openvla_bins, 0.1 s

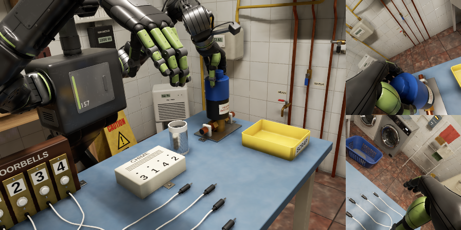R -29 -72 471, 9 92 38, 80 16 -58, 96, tips 15 -12 123, 21 106 124, 4 106 125, -13 107 122, -28 104 102. L 145 -115 893, 9 92 37, -48 37 -79, 72, tips 15 -6 125, 21 -92 126, 3 -93 125, -13 -89 122, -28 -90 108. Base. Camera 430, -9 -92 -38

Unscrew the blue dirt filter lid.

128 128 128 128 128 128 255 128 128 128 128 128 128 128 128 128 128 128 128 128 128 128 128 128 128 126 99 116 152 128 128 128 128 128 128 128 128 128 128 128 128 128 128 128 128 128 128
